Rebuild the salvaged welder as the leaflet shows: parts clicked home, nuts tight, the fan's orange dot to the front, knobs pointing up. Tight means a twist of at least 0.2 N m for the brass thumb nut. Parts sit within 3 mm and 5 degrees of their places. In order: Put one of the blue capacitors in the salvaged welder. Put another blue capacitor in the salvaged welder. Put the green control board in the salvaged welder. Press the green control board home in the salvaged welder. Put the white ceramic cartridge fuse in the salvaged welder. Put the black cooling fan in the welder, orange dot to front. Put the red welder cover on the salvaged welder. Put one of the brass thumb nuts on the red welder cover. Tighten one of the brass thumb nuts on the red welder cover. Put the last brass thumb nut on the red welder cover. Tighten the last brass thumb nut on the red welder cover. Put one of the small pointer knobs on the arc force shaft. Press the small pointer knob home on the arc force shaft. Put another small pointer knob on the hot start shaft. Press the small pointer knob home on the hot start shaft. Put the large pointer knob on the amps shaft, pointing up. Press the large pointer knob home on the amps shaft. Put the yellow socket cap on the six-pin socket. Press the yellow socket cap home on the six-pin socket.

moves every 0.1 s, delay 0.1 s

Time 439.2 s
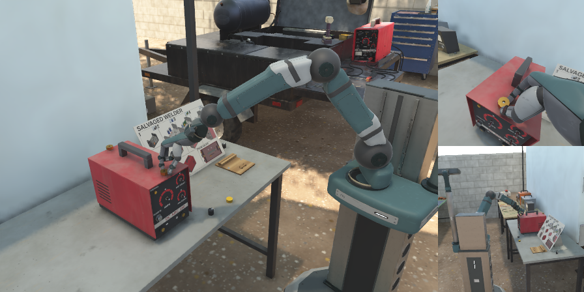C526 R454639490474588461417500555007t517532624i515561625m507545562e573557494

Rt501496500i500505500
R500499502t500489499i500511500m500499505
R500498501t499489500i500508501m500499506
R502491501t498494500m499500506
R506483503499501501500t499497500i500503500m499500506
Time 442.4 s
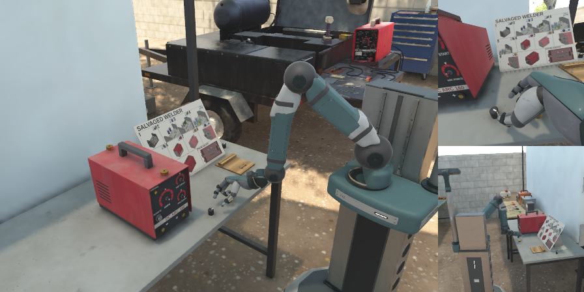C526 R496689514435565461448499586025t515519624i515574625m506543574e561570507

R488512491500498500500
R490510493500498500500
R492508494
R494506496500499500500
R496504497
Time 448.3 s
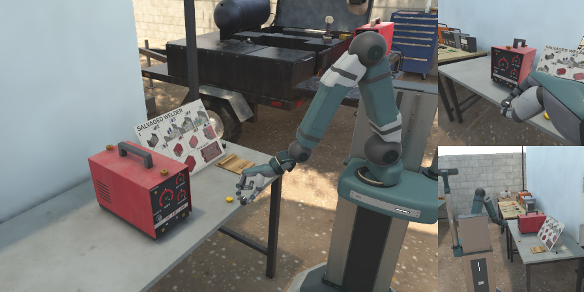C526 R518662479463581455413487548007t515531624i516562625m506545562e604547494

R499500500
hold
hold
hold
R494500501506496500500
R488501501513491500500
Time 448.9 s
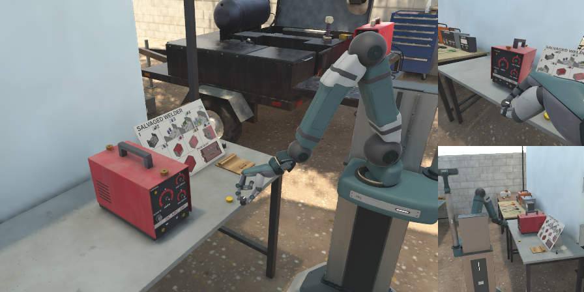C526 R518662479463581455414487549007t515531624i516562625m506545562e604547494

R482502502517488499500
R480502502520486499500
R479502502521485499500
R479502502521484499500t502513496
R479503501520484499500
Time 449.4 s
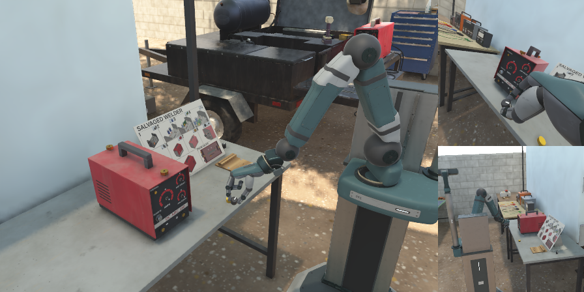C526 R509663481472593475405477523007t515531624i516562625m506545562e600548494

R479503501520484500500
R480503502520483500500
R480503502520483500500
R480503502520483499500
R480504502520483499500
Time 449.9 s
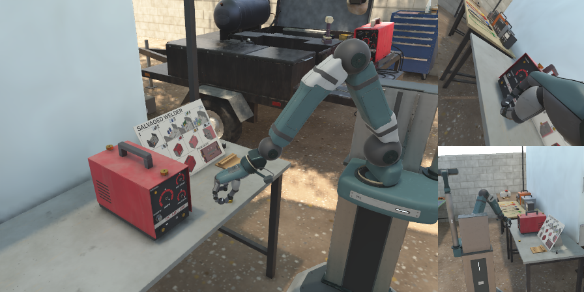C526 R498665483476597504404477485007t516531624i516562625m506545562e593551493

R480504502520483500500
R481504502520482500500
R481504501520482500500
R481504501519482499500
R481504502519482499500
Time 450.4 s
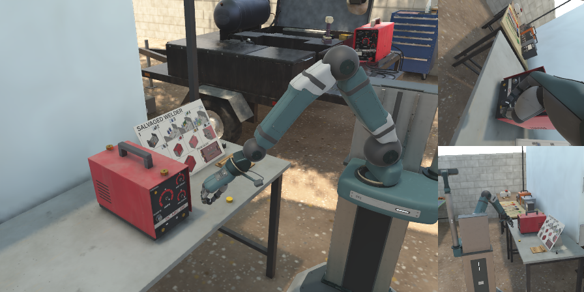C526 R489667485472592528413489452007t516531624i516562625m506545562e585556492

R481504503518483500500
R483503503516485500500
R485503504513488500500
R486502504510491500500
R488502505508493500500
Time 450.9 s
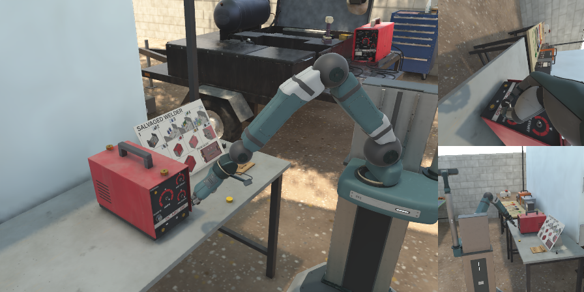C526 R478668487462580546432509427007t516531624i516562625m506545562e578561491

R488501506506495500500
R489501507504498499500
R494500505
R498500502
hold
